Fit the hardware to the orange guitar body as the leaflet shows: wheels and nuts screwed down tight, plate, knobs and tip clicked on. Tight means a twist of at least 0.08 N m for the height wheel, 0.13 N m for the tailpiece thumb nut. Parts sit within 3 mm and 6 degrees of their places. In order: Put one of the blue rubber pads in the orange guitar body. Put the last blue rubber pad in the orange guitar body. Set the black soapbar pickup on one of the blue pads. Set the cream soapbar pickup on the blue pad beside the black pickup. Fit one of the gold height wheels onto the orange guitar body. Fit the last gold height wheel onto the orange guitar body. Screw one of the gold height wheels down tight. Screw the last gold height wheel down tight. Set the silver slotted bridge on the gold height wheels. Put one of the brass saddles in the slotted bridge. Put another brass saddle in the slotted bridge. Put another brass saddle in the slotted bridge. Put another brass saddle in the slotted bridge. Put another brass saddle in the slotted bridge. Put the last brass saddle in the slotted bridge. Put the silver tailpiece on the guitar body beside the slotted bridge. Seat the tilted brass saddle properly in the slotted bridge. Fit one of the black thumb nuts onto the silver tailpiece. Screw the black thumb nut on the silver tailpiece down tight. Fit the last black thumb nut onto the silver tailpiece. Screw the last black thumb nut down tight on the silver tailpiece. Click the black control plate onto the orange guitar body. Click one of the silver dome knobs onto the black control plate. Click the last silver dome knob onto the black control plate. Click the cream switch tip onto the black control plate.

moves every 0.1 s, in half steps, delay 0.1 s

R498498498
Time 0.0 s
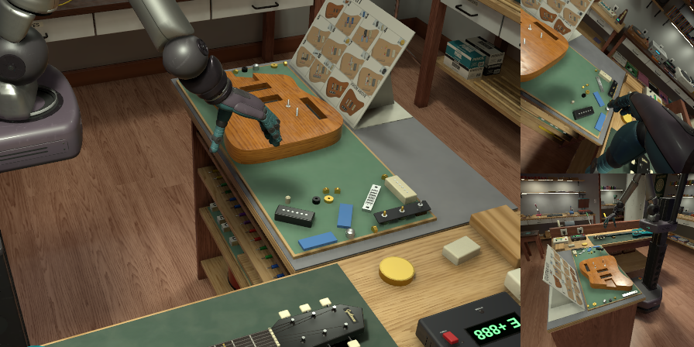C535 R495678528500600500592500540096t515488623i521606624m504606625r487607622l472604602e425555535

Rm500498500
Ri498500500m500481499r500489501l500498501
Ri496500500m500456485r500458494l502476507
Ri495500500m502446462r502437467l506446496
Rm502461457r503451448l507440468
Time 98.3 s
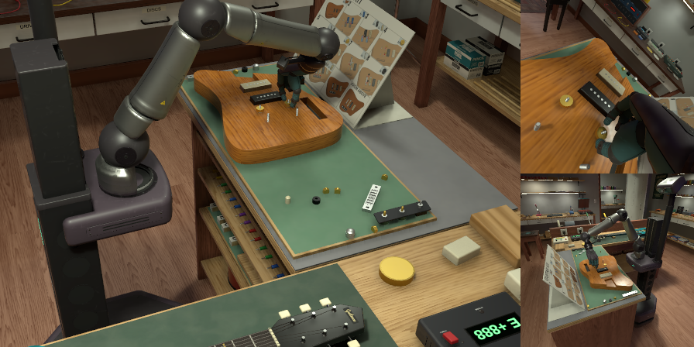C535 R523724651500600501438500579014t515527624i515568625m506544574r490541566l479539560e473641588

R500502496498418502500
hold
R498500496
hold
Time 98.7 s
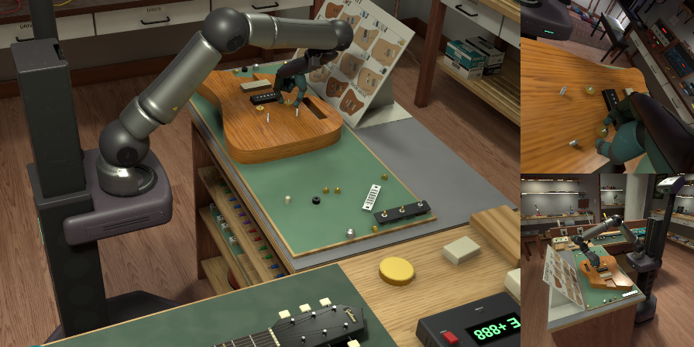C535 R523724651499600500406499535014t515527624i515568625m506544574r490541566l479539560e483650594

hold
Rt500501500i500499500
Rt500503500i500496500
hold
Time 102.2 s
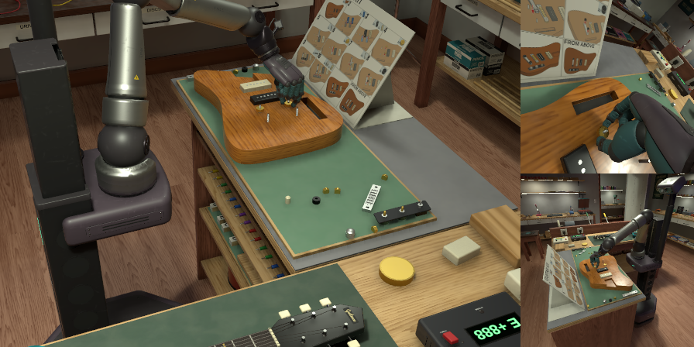C535 R523724650501600500581500441008t515531624i516562625m506545563r490543556l478541551e429638621

R498498500498634500500
R498498502498606500500
R498498500498564502500
hold
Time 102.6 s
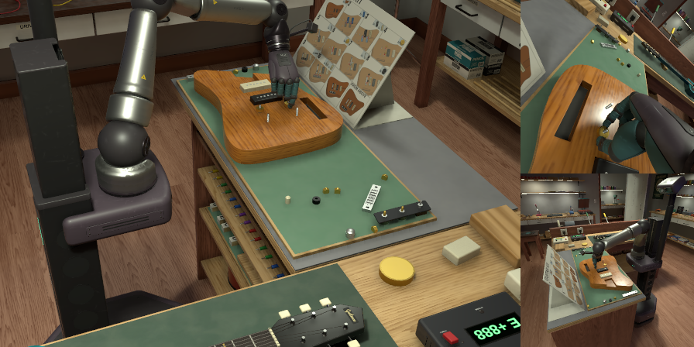C535 R523724650501600499518499402007t515531624i516562625m506545563r490543556l478541551e438652637

hold
hold
hold
hold
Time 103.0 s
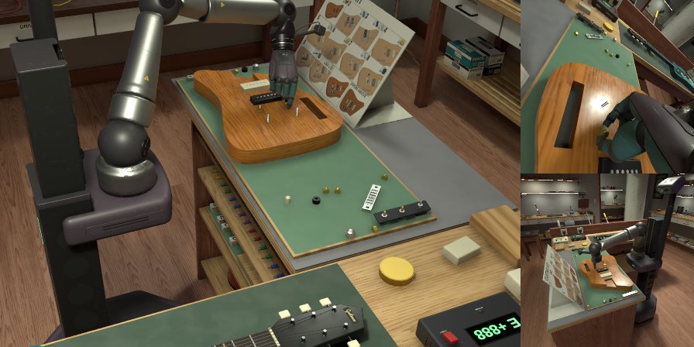C535 R523724651500600499507499400007t516531624i516562625m506545563r490543556l478541551e441654639

hold
R500496500
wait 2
R498496498500492500500t502506498
R500494498500458500500t501503499i500496499
R500492498502416500500t500499500i500501500
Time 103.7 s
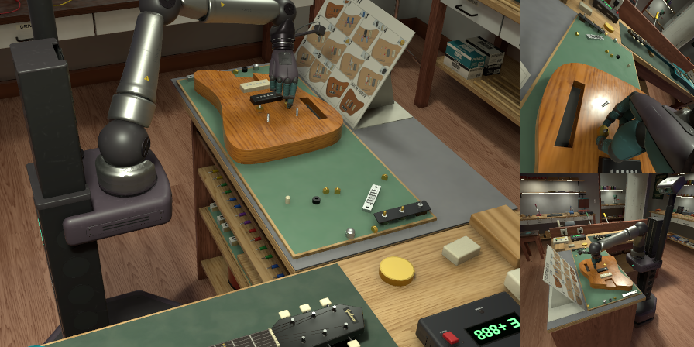C535 R523724651500600498510498400007t516532624i516563625m506545563r490543556l478541551e441654639

R500490498502384500500t500497500i500502500
R498494496500370500500i500502500
R498498496500366500500
R498500498500366500500t500498500i500502500m500500502r500499502l500499502
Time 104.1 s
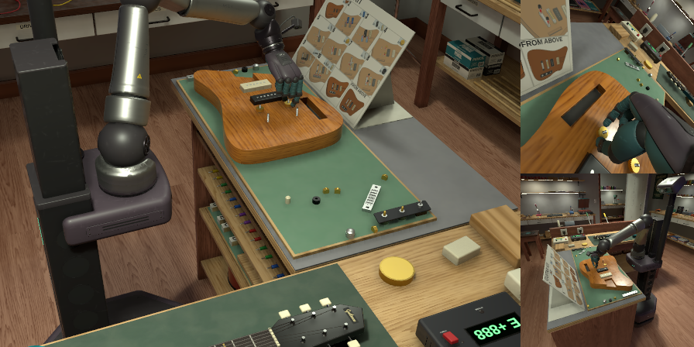C535 R523723651500600499567499426011t516529624i515565625m506545563r490543556l478541551e432643629

R498500498500366500500m500499506r500498506l501498505
R498500498500368500500t499498501m500499504r500500505l500499504
R498500496502382500500m500499506r500499503
R498498496502400500500m500501504r500500502l500500502
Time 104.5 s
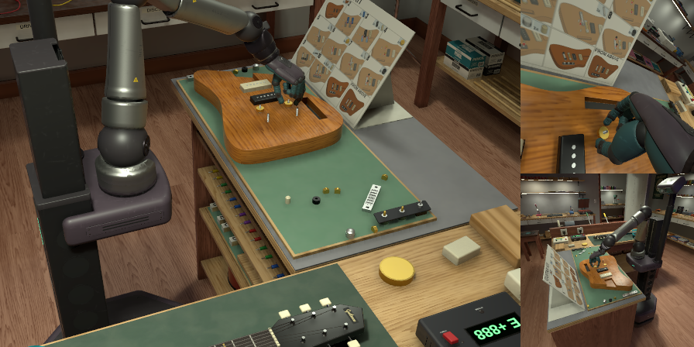C535 R523724651499600499600500495014t515527624i515567625m506544568r490542561l478540555e430632608

R498498496502412500500r500500502
R500498496502420500500m500500502r500500502
R502498496502424500500m500500502r500500502l500500502
R502496496502428500500r500500502
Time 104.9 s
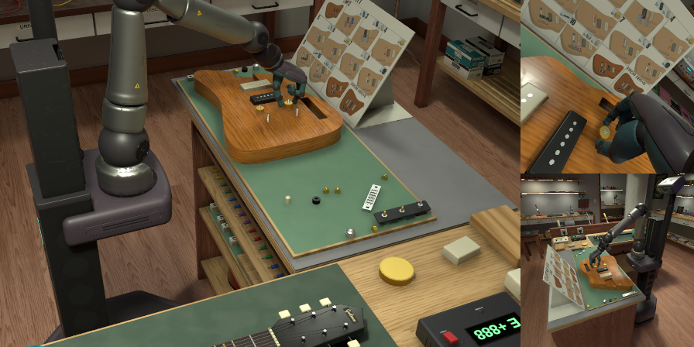C535 R522724651500600499589501545014t515526625i516567625m507544572r490541563l478540557e435628595

R500496496502426500500m500500502r500500502
R500496498504422500500l501500501
R500496498504414500500m500499501r500499501
R500498500504408502500
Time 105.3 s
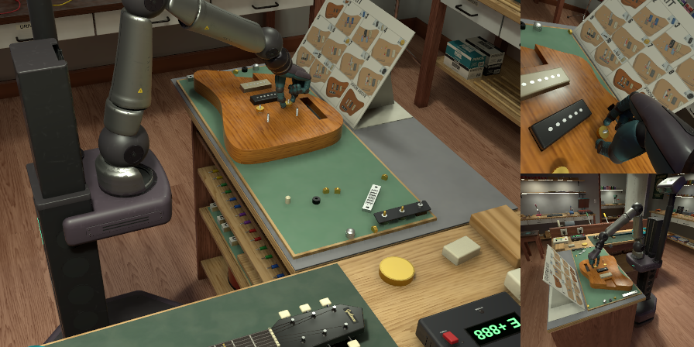C535 R523724651500600499562501579014t515526625i516567625m507544574r490541565l479540559e441628588

R500498500502394502500
R500498500502380502500
R500498498502370502500
R500498496502366504500
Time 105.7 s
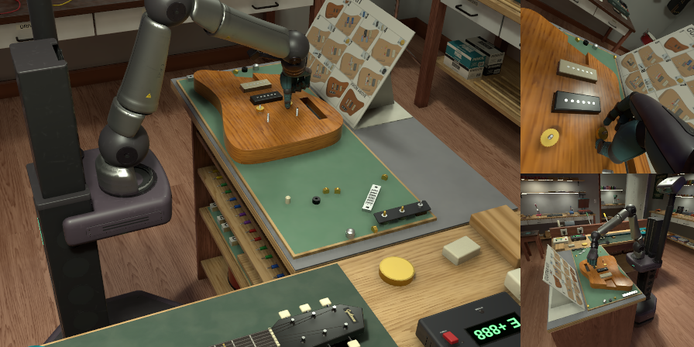C535 R523723651501600499504501600014t515527625i516567625m507544574r490540566l479540559e454631586

R500500496502366504500e612564525
R500502496500366504500
R498504496500366504500
R498504496498378504500
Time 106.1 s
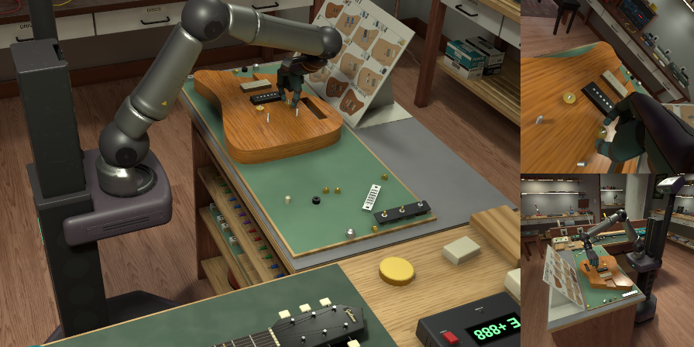C535 R523723651501600501432500573014t515527625i516567625m507544574r490540566l479540559e472641589

R498502496498416502500
R500500496498456502500
hold
hold
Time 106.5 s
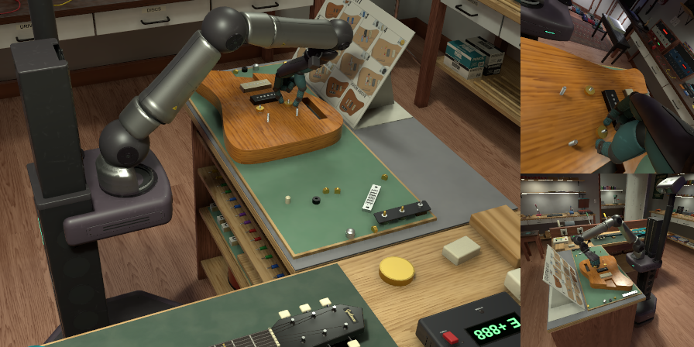C535 R523724651499600500406499535014t515527625i516567625m507544574r490540566l479540559e482649594

R498500498
Rt500502500
Rt500506500i500496500
hold
Rt500505500i500496500
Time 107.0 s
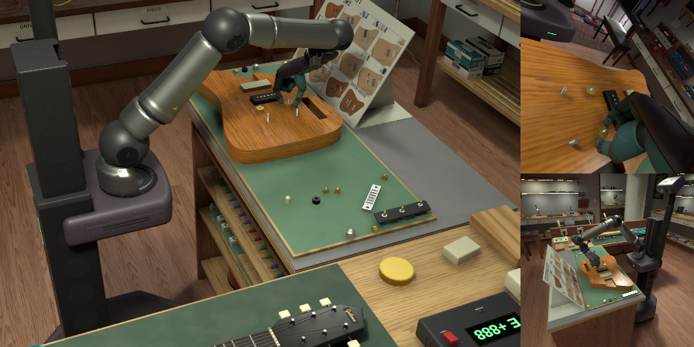C535 R523724651499600500406499534011t515529625i516566625m507544574r490540566l479540559e482650595

Rt500500499i500495500
Rt500504499i500497499
Rt501509498i501494498m500500498r500500498l500500499
Rt501511497i501493497m500500497r500500497l500500497
Rt501511497i501493498m500500497r500500497
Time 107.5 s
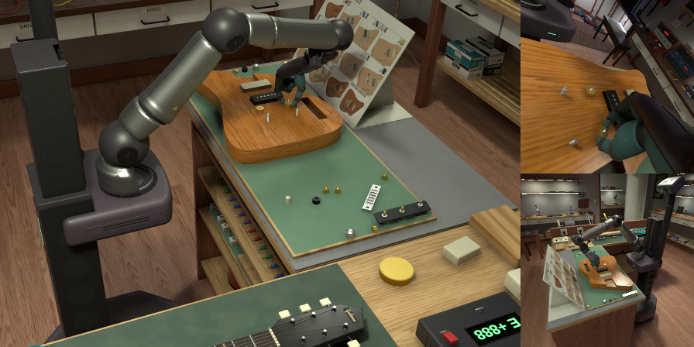C535 R523724651499600500406499534007t515531625i516562625m507544573r490540565l479540558e482650595

R498498498500528500500m500500497r500500497l501500498
R498498498500570498500m500500497r500500497l501501498
R498498496500606498500m500500497r500500497l501501498
R498498496500626498500
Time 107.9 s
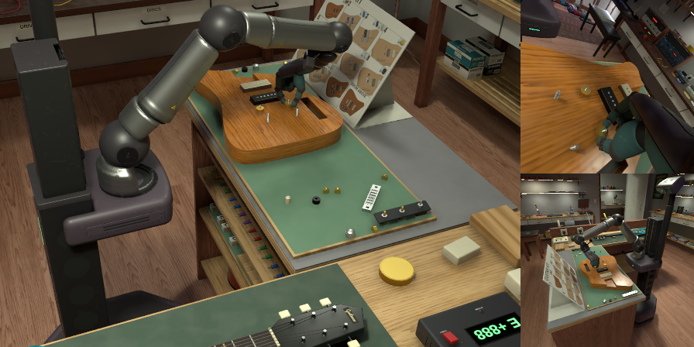C535 R523724651499600500416500554006t514531624i516562625m507544569r490540561l479540555e481648593

R498498496500632500500t503509498m500500497r500500497l500500498
R498498496502634500500
R496498497502636500500m500500497l500500498
R496498498502636498500t505510497m500500497r500501498l500501498
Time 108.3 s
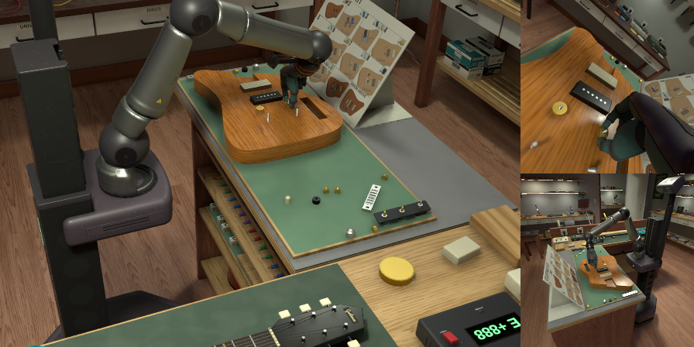C535 R523724651499600500476500597007t513531624i516562625m507544566r491540558l479540553e466637586

R496498498500626498500
R496498498500612498500
R496498498500600498500m500501499r499502499
R496498498500590498500
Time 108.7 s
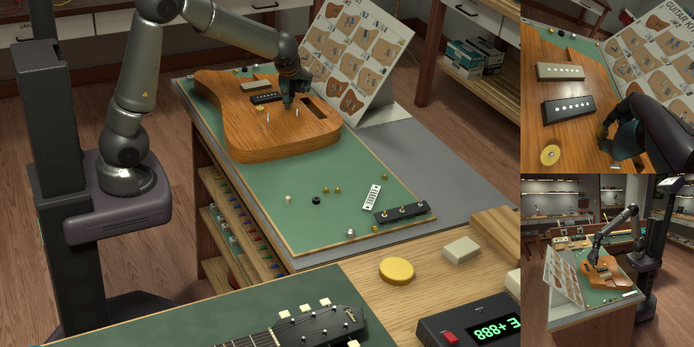C535 R523724650500600500546501589006t513532624i515562625m507544563r491541557l479541551e449630585

R496498500500580498500
R496498500500574498500
R496498502500572498500
R496498502500574498500e456502554
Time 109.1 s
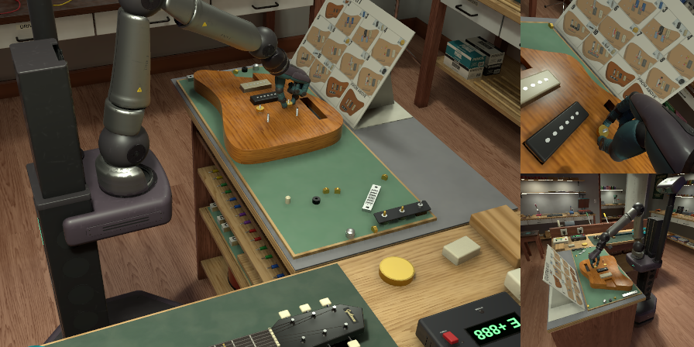C535 R523724650500600500581501558007t514532624i515563625m507545563r490542556l478542551e439628589

R496498502500578498500
R498498502500580496500
R498498502498592496500
R500498502498608496500
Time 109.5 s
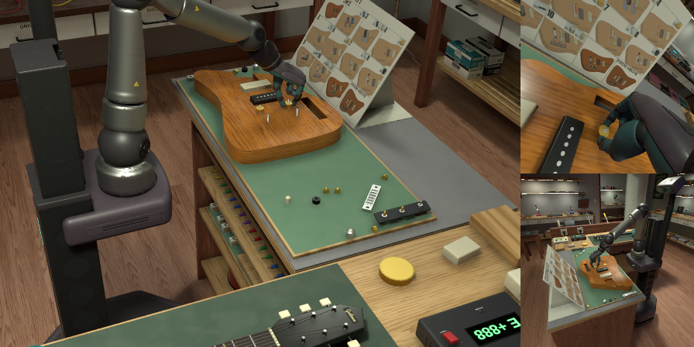C535 R523724650500600500599500517007t514532624i515563625m507545563r490542556l478542551e433629598

R500496502498624498500
R500496502498632496500
R500496502500634496500
R500496502498634498500
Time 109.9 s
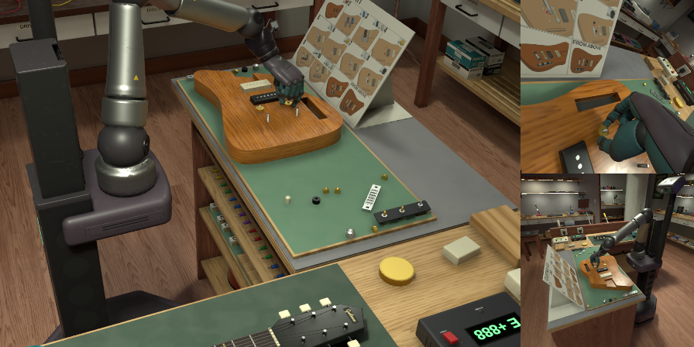C535 R522724650500600499586500449007t514532624i515563625m507545563r490542556l478542551e429635616

R500498502500634498500
R500498502500632500500
R500498500500606500500
R500498500498564500500t505508499
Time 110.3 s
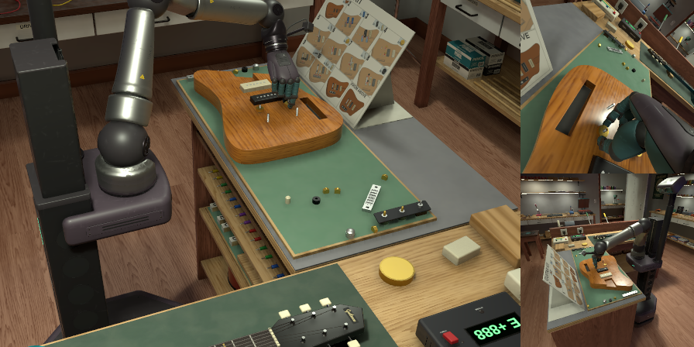C535 R522724651501600499526499403007t514532624i515563625m507545563r490542556l478542551e435649635

hold
hold
hold
R502498498502494500500t502507498
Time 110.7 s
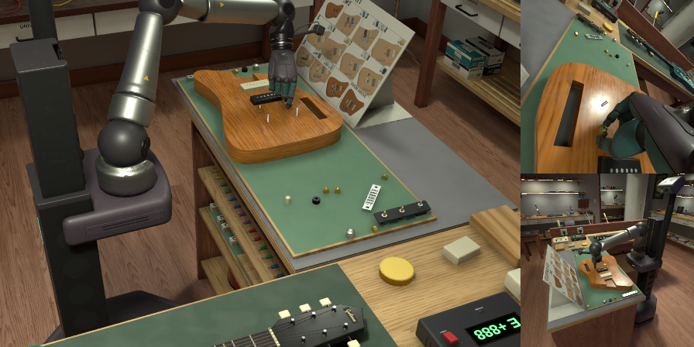C535 R522724651500600498507498400006t516533625i515563625m507545563r490542556l478542551e441654639

R502496498502458500500t501503499i500496499
R502492498502414500500t500499500i500501500
R500492498500382500500t500498500i500502500
R500494496500370500500t500496500i500504500
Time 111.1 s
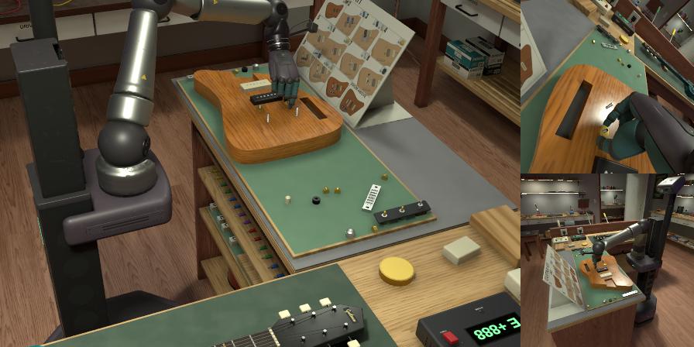C535 R523724651500600499535499406008t515531625i515565625m507545563r490542556l478542551e437650636

R500498496498368500500
R500498498500366500500i500501500
R498500498500366500500t500498500m500499503r500499502l500499501
R496498498500368500500m500499507r500497503l501497503
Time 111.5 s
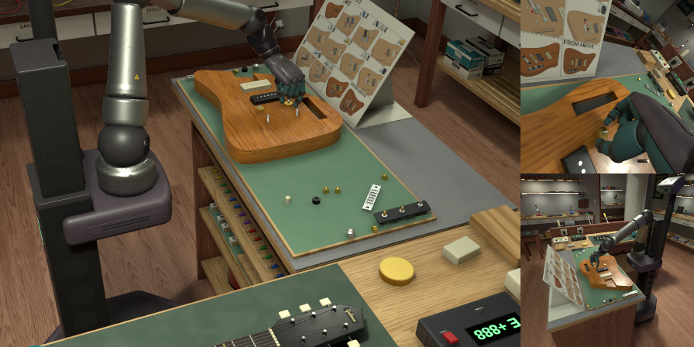C535 R523724651500600499590500457013t515528625i515567625m507545563r490542556l478542551e429637619

R496498497500382500500m500498507r500499506l500498505
R498498498502398500500m499500505r500499504l500499503
R500498498502412500500m499500505l500500502
R502496498502420498500m499501503r500500502l501500502
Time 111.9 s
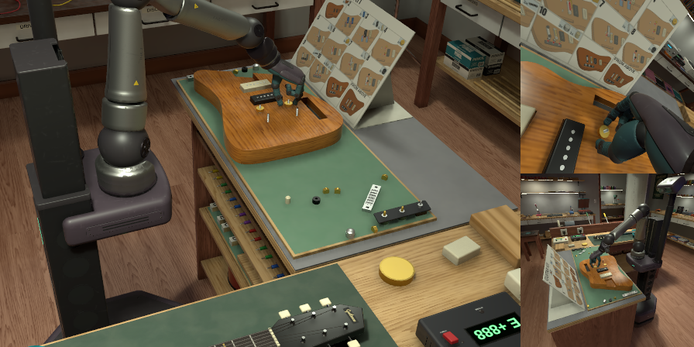C535 R522724651499600499597501523013t515527625i515567625m506543570r490540562l478539556e432629600

R502496496502424498500m500500502r500500502
R502496496502426500500m500500502r500500502
R500498496502426500500r500500502l500500502
R500496498502422502500r500500502
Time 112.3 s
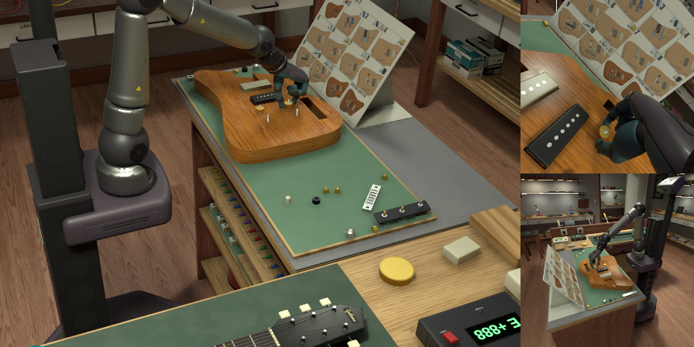C535 R523724651500600499578501563013t515527625i515567625m506543574r490540564l479539557e438628591

R500496500504416502500r500500502
R502496500504408502500l500500501
R502496500504392502500
R500496498504380502500e597532499
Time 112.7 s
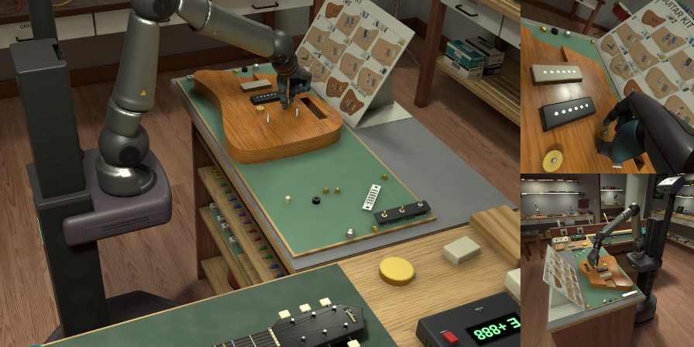C535 R523724651500600499539501592013t515527625i515567625m506543574r490540566l478539559e447629586

R500496498502370502500
R500498498502368502500
R500500498500366502500
R500502496500366504500
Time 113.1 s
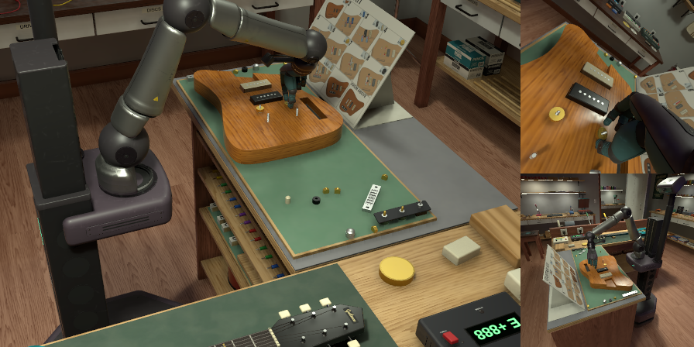C535 R523723651501600500466500594013t515527625i515567625m506543574r490540566l478539560e463635587

R500504496500366504500
R500504496498376504500
R500502496498414502500
hold
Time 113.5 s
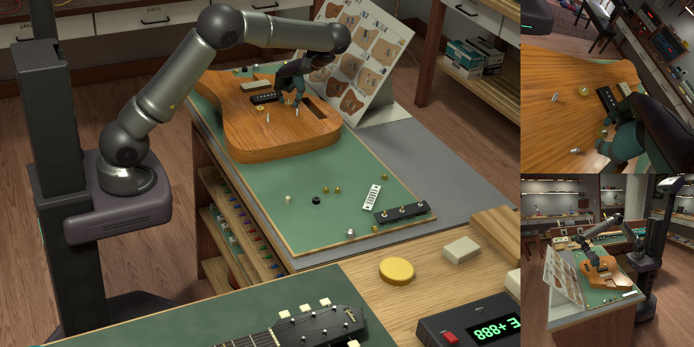C535 R523724651500600501411499545013t515527625i515567625m506543574r490540566l478539560e480647592

hold
hold
R498500498
Rt500502500i500499500
Rt500506500i500495500
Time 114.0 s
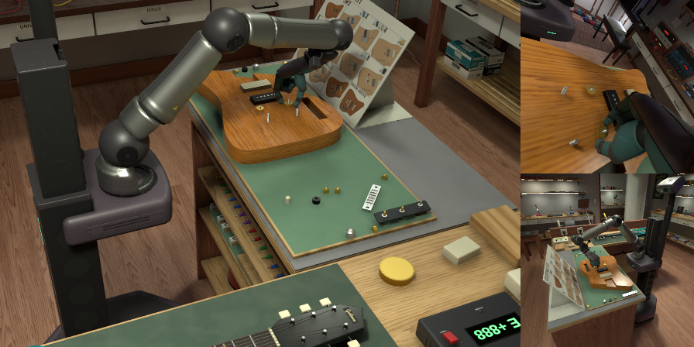C535 R523724651499600500406499534013t515527625i515567625m506543574r490540566l478539560e483650594

hold
Rt500505500i500495500
Rt500503499i500498499
Rt501507498i501494498m500500498r500500498l501500499
Rt501510497i501492497m500500497r500500497l501500497
R498498498500526500500i501493498m500500497r500500497
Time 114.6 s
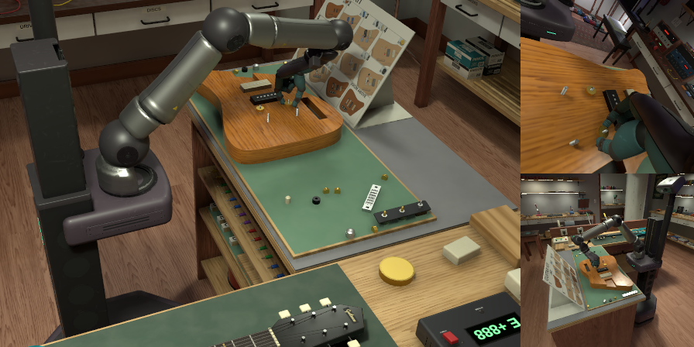C535 R523724651499600500406499535008t515530625i515562625m506543574r490540566l479539559e482650595

R498498498500568500500t501508498i501494499m500500497r500500497l501500497
R498498496500606500500t501507498i501495499m500500497r500500497e437442463
R498498496502626500500t502508498m500500497r500500497l500500498
R498498496502632498500t502510497i500494498m500500497r500500497l500500498
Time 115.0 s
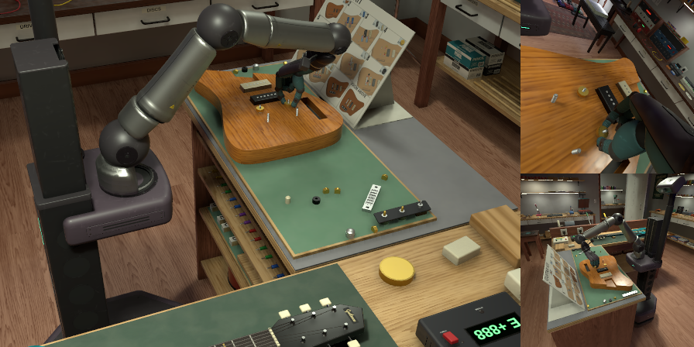C535 R523724651499600499421500561007t514530624i516561625m506544570r490540562l479539556e478645591

R498498498502634498500t503510497m500500497l500501498
R498498498500634498500m500500497r500501498l500501498
R498498498500634500500t504510498m500500497r500501498
R498498498500626498500m500500497l500501498
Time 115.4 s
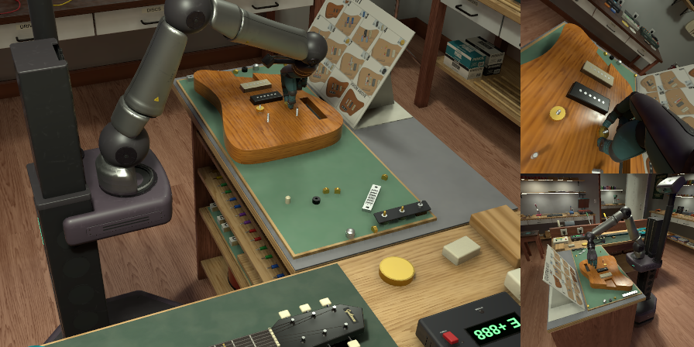C535 R523724651500600500486500599007t513531624i515561625m506544566r490540559l479540553e461634586

R498498496502612498500
R498500496500600498500m500501498r500501499l500501499
R498500498500590498500
R498500500500582498500
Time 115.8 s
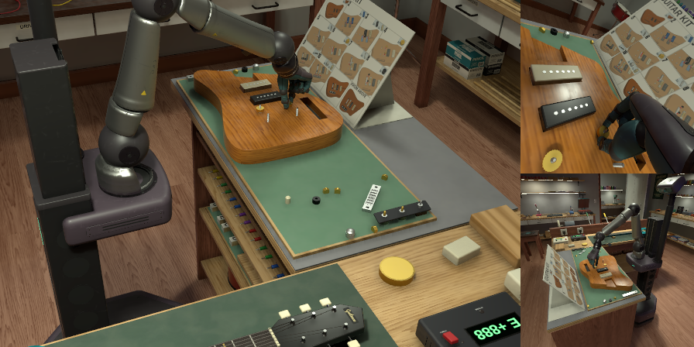C535 R523724650499600500552500586006t514532624i515562625m506544563r490541557l478541551e446629586

R498500500500576498500t503508498r499501499l500501500
R498500500500574498500
R498500498498574498500
R498500498498576498500
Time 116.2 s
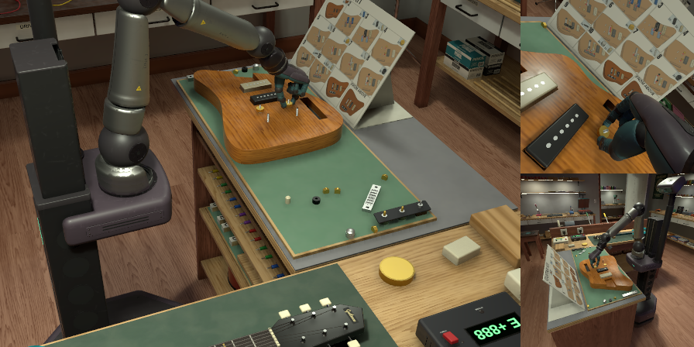C535 R523724651499600500585500553006t514532624i515562625m506545562r490542556l478542551e438628591

R498498498498578498500
R500498498498590496500e464522585
R500498498498608496500
R500498500498624496500
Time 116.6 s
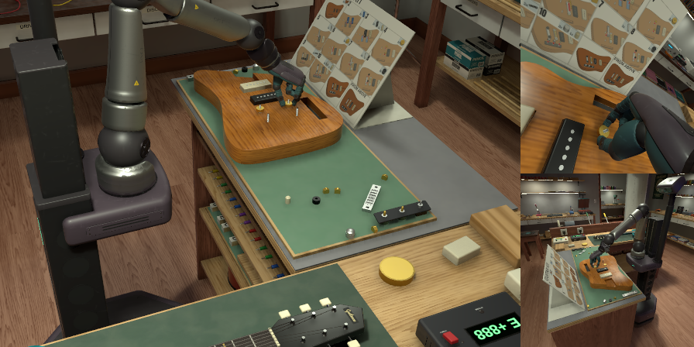C535 R523724650499600501599501511006t515532624i515563625m506545562r490542556l478542551e432629601

R500498500498632498500
R500496500498634498500
R498496500498634498500
R498498500498634500500
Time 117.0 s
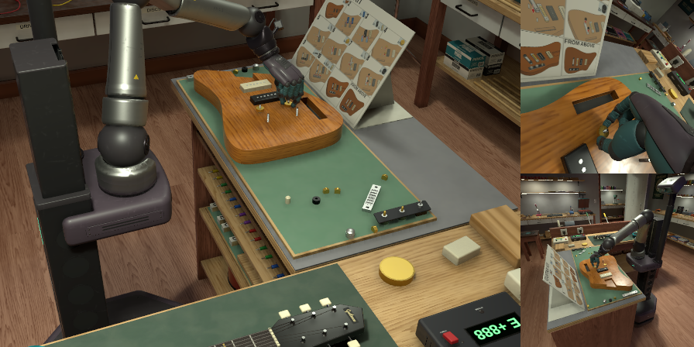C535 R523724651500600500581500441007t515532624i515562625m506545562r490542556l478542551e429638621

R498498500498632500500
R498498500498606500500
R498498500498564500500
hold
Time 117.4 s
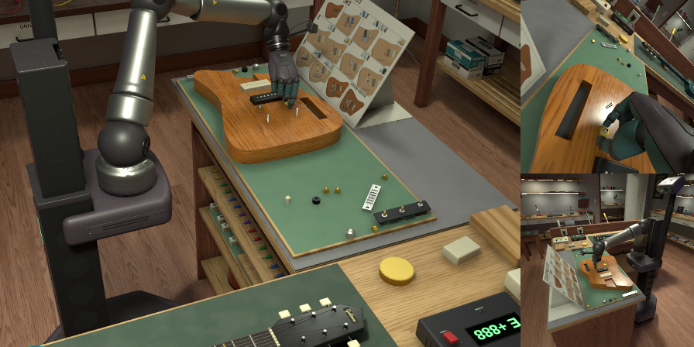C535 R523725651501600499519499402007t515532624i515563625m506545562r490542556l478542551e438652638

hold
Rt501507498i501491498r500501500
hold
R500498498500490502500t501505499i501494499
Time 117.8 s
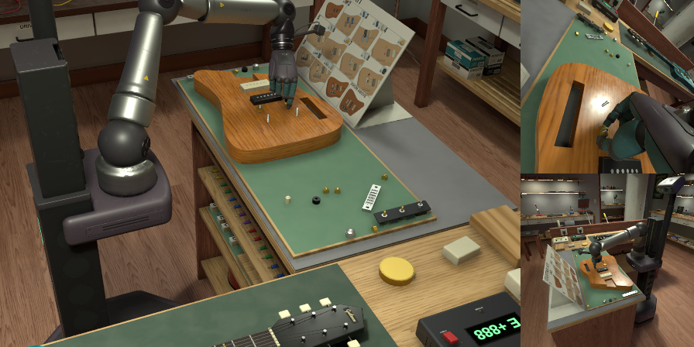C535 R523724651500600499507498400006t515532624i515563625m506545562r490543556l478542551e440654639

R500496498500452502500t500501500i500498500r500499500
R500494496500412500500t500499500i500501500
R498492496502382500500t500497500i500503500
R498494496500370500500t500496500i500503499
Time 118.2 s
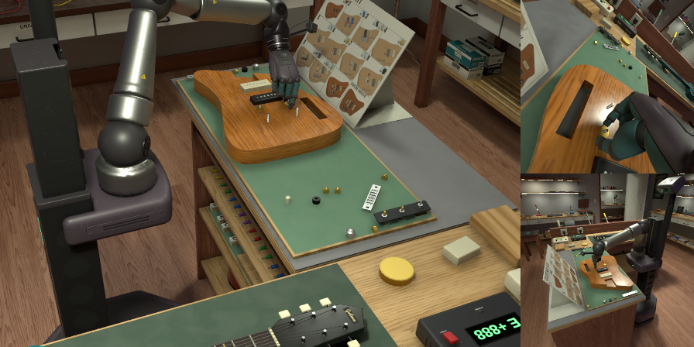C535 R523724651500600499537499407009t515530625i515565626m506545562r490542556l478542551e437650636

R498498496500366500500
R500500498500366500500i500501500m500499504r500499502l501498502
R498500498502366500500t500499500m500499506r500499506l500499503
R498498498502370500500t500499500m500500506l501498505
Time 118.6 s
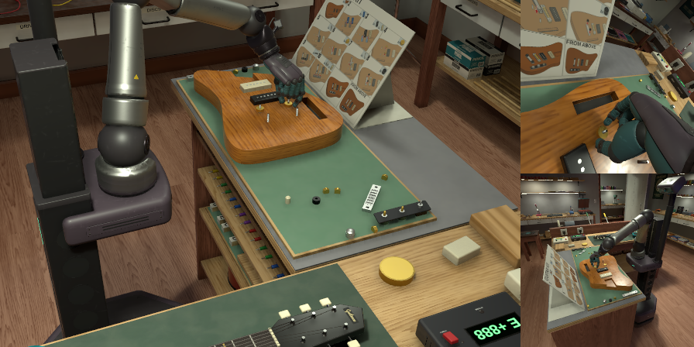C535 R523724651500600499591500460013t515527625i515567625m506544565r490541558l478541552e428637619

R498498498502384500500m500500503l500499504
R498498498502402498500m500500502r500500502
R500498498502414498500m500500502r500500502l500500502
R500498496502420500500m500500502r500500502
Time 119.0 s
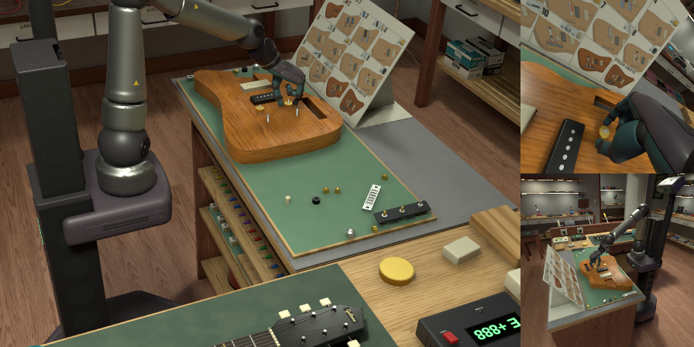C535 R522724651500600499597500524014t515527625i515568626m507543569r490541563l478540557e432629600

R502496496502424500500m500500502r500500502l501500502
R502496496502428500500m500500502r500500502
R500496498502428500500m500500502
R500496498502422502500m500500502
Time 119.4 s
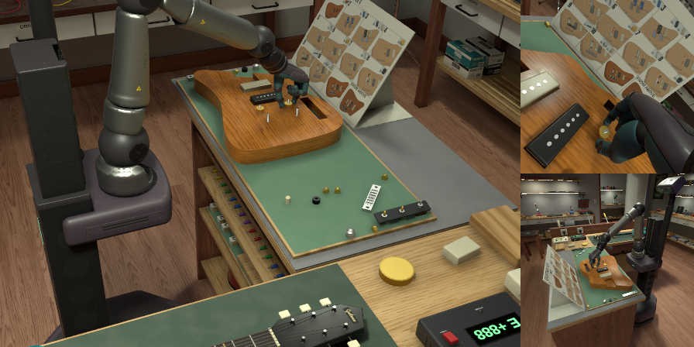C535 R523724651500600499577500564013t515527625i515567626m507543572r490541566l479540559e438628590

R500496498504414502500m500500502
R502496500504406502500
R502496500504392502500
R500498500502378502500e599534500
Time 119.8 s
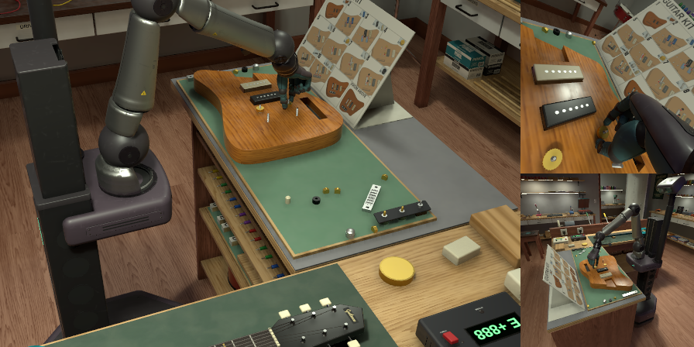C535 R523724651500600499537501593013t515527625i515567626m507543574r490541566l479540559e447629586

R500498498502370502500
R500500496502366502500
R500500496502366504500
R500502496500366504500
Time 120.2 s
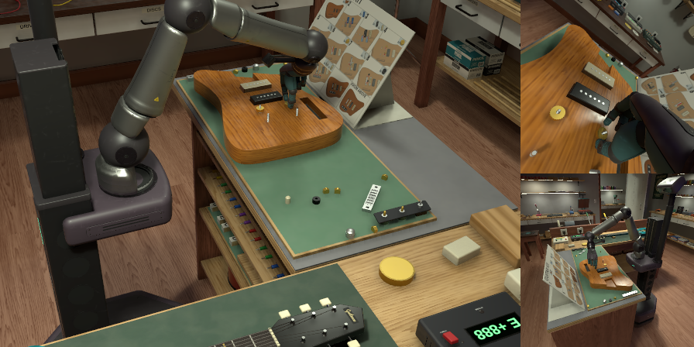C535 R523724651501600500463500593013t515527625i515567626m507543574r490541566l479540559e464635587

R500504496500366504500
R500504496498380502500
R500502496498420502500
R500500496498460502500
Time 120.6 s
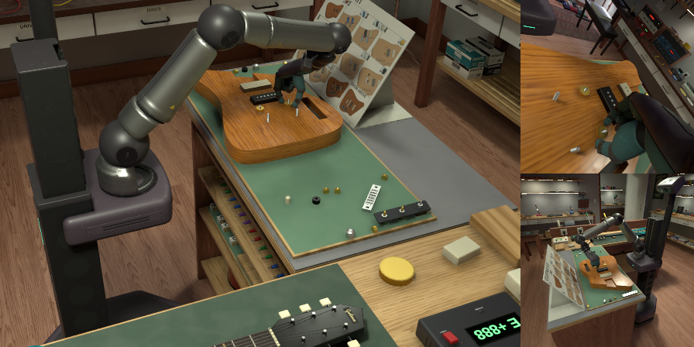C535 R523724651500600501410499544013t515527625i515567626m507543574r490541566l479540559e480647592

hold
hold
R498500498
Rt500503500i500497500
Rt500506500i500494500
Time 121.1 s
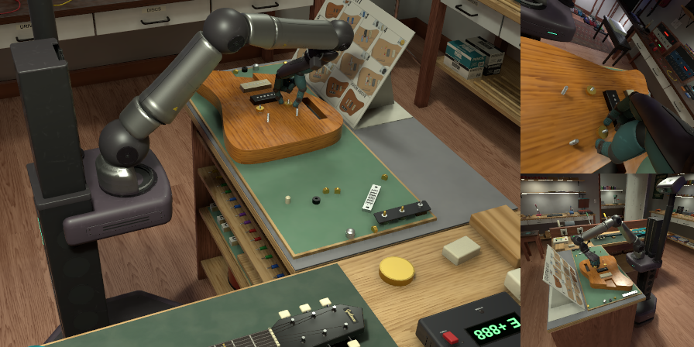C535 R523724651499600500406499534013t515527625i515567626m507543574r490541566l479540559e483650594

Ri500494500
Rt500505500i501495500
Rt500504499i500496499
Rt500508497i501492497m500500498r500500498l500500498
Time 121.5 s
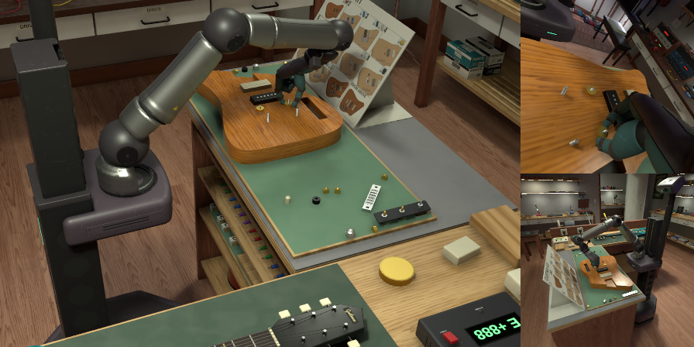C535 R523724651499600500406499534007t515530625i515562626m507543574r490541566l479540559e483650594

R498500498500502500500t501509497i501491497m500500497r500500497
R498500498500532500500t501511497i502491497m500500497r500500497l501500497e483484492
R500500498500574498500t501510498m500500497r500500497
R500500496500610498500m500500497r500500497l501501498
R500500496500626498500m500500497r500500497l500500498
